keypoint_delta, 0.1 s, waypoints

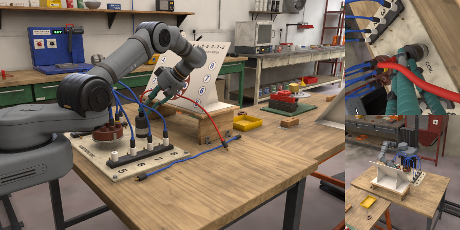R -118 313 1128, -66 72 21, 59 34 73, 26. Base. Camera 446, 0 29 96, 100 1 0

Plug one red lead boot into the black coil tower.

R517480495496499495505504506 B500500500
